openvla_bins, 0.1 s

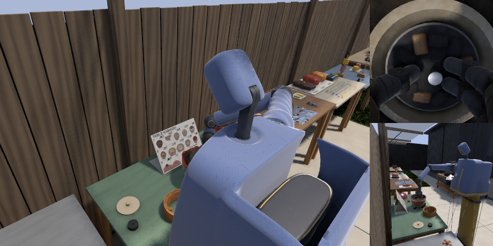R 118 303 1623, -12 84 53, -47 -52 72, 30, tips 0 -27 176, 15 26 178, -15 26 178. Base. Camera 1211, 3 -86 -51

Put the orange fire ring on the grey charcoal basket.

128 121 124 128 128 128 68 128 120 128 128 135 128 128 135 128 128 128 128
